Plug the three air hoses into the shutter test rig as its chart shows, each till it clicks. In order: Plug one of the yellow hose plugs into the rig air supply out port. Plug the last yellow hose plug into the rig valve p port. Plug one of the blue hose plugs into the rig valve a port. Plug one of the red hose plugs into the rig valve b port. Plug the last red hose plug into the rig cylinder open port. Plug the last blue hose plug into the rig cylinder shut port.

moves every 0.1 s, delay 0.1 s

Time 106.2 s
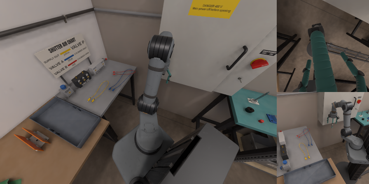C551 R544636393500600500578500563128e523544341 E461551

R500512500e500516498
Re500508499
hold
hold
hold
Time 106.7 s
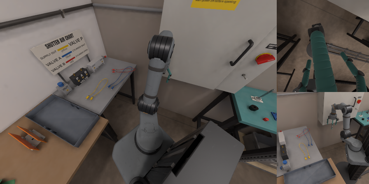C551 R544634393501600500578500563128e523543341 E461551

hold
E501500
E515495
E542484
E574472
E595464
E597463
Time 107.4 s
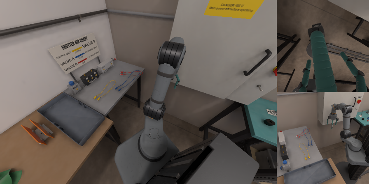C547 R574635381501600500588500547128e543544333 E472547

E576471
hold
hold
hold
hold
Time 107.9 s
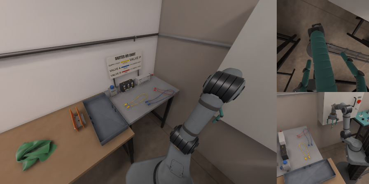C540 R617638349500600500599500517128e573547314 E490540

hold
hold
hold
R490497505500500501460
R478493511500502501460
R463489520501505504460
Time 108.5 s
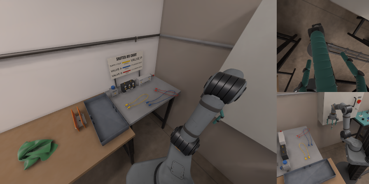C540 R613637351500600500599500516123e571546314 E490540

R451485526503509508460
R447483529504512511460
R445483529504514513460
R444484530505515514460
R444484531505516515460
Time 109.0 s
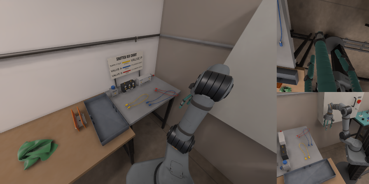C540 R585628366482598509598519494080e562545315 E490540

R444485530505516515460
R445487530505516515460
R444488530505516515466
R444488530505516514500
R444488530505516514500
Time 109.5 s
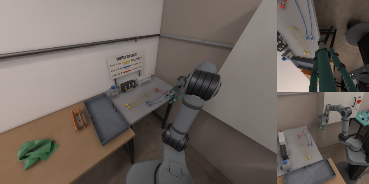C540 R552620384461588527582547467031e552545315 E490540

R444489530506516514500
R444490530506517514500
R444491530505516514500
R444493530505515513500
R446495530505515512500
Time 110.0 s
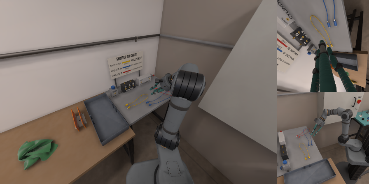C540 R525616398452575545559566453028e538544314 E490540

R451495526504511509500
R459496522503507505500
R472497516502504503500
R483498510
R493499505
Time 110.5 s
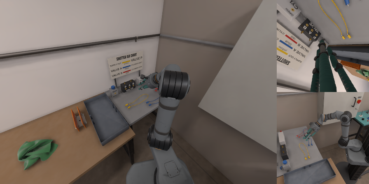C540 R505614409450568554546573450028e529544315 E490540

hold
hold
hold
R498507496500496500500
R494514492500490500500
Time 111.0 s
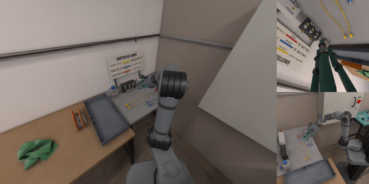C540 R505615408449568553547573451028e529545316 E490540

R492518491500482501500
R492519491500474503500
R493519491500470503500
R493519491500470503500
R492518491500470503500
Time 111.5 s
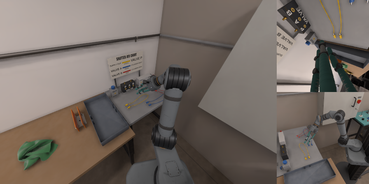C540 R500625403429566525561575476028e540550334 E490540

R491519491500470503500
R492519491500470503500
R492519491500470504500
R491519490500471504500
R490519490500471503500
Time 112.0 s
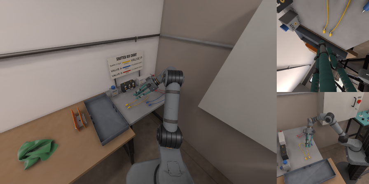C540 R495636398424562478560579515028e546567358 E490540

R490518491500471503500
R490518491500471503500
R489519490501474503500
R488519489501479503500
R489515490500488502500
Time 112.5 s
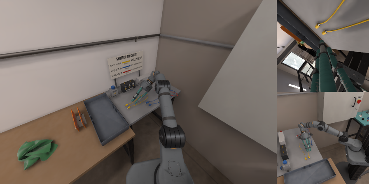C540 R490646393440559446544581540028e539594374 E490540

R492511492
R496505495
hold
hold
hold
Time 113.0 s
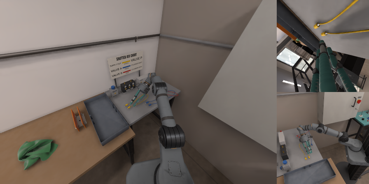C540 R488648391440559445543581540028e537595374 E490540

R496504503
R491509506
R487514507500501500500
R488517506
R492516503
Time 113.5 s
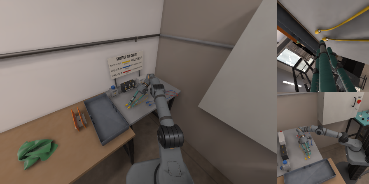C540 R484653393440558445543581540028e533602376 E490540

R495514501
R497510500
R499506500500501500472
R500504500
R499505501
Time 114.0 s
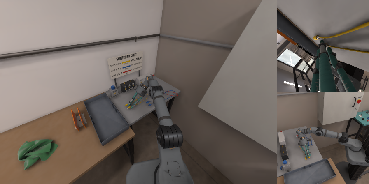C539 R483658394439558446543581539023e533603376 E490540

hold
hold
hold
hold
hold
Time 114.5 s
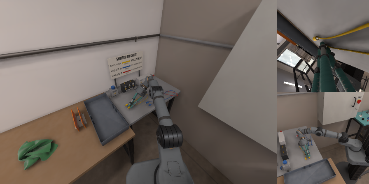C540 R482658394439558446544581539016e532604376 E490540

hold
hold
hold
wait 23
R499493501
R498483501500502500500
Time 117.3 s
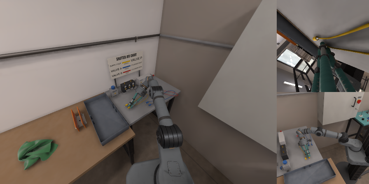C540 R482657394439558446544581539016e533603376 E490540

R494477504498511500500
R490477508497521500500
R487482512496527500500
R485488514495530500500
R482494514494531500500
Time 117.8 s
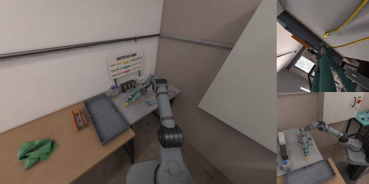C540 R476647398423555468553583516016e536582369 E490540

R482496514495531500500
R482498514495531500500
R483499514495531500500
R483501514494531500500
R483501514494531500500
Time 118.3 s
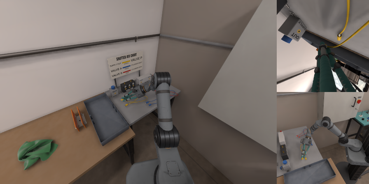C540 R466646405415552509549584477016e531566357 E490540

R483502514495530499500
R483502514495530499500
R483502515495530500500
R483503515495529500500
R482504517496524499500
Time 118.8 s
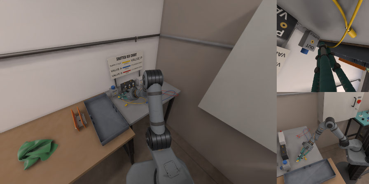C540 R457647413430554547527580447016e515559346 E490540

R482505518497517499500
R485503517499509499500
R490502513500504500500
R495501507
hold
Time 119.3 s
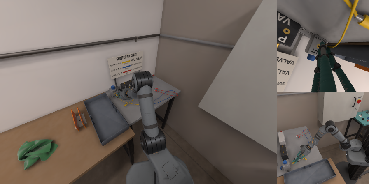C540 R451649420439556556519578441016e505561345 E490540

hold
hold
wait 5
R498498505
R496497509
R495499508
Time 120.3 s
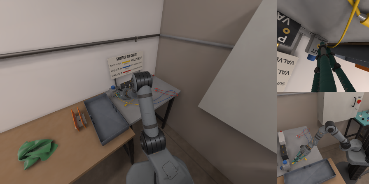C540 R450648422439556556519578441016e505561346 E490540

R496499506
R496499504
R497499503
R496500504
R495499505
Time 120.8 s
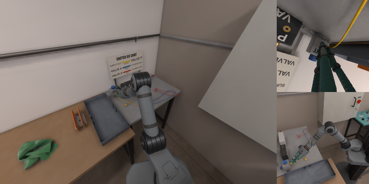C540 R448648424439556556519579441016e504562347 E490540

R494499506
R493498507
R492498507
R491498508
hold
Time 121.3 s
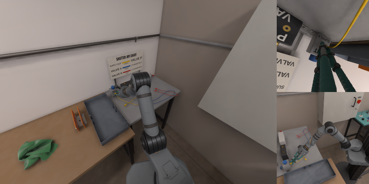C539 R447648426440558555520577440016e503562348 E490540

hold
hold
hold
R496499503
R498500502
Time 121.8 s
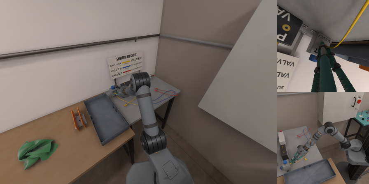C539 R446648426440558555519578440016e503563348 E490540

R500501500
R502501499
hold
hold
hold
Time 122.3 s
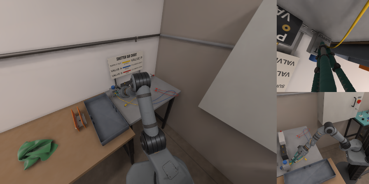C540 R447648426439556556518579441016e504563347 E490540

hold
R502501499
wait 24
R502501499499500499512
hold
hold
hold
hold
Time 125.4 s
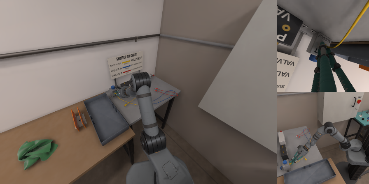C540 R447648426439556556519579441017e504563347 E490540

hold
hold
hold
R502497498500500500515
R508489494
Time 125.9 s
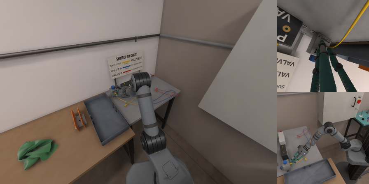C540 R448648425439557555519578441029e504562347 E490540

R514483490501495500500
R519482488503485499500
R521486488504477498500
R522491489505472497500
R519495488505469497500
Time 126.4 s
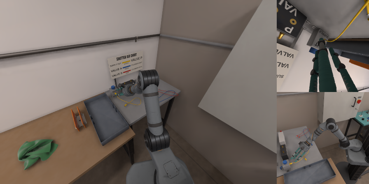C540 R456640420429556543533580451043e518559347 E490540

R519498488505469497500
R519500488504469497500
R519500488505469498500
R519502488505469498500
R519503489505469497500
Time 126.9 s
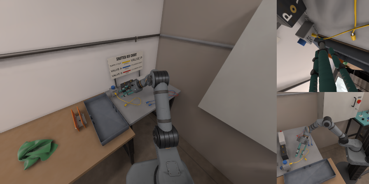C540 R466639414419558506557581485043e532569360 E490540

R519504489505470497500
R518505488505470497500
R518505487504472497500
R518506486504475498500
R514507486503482499500
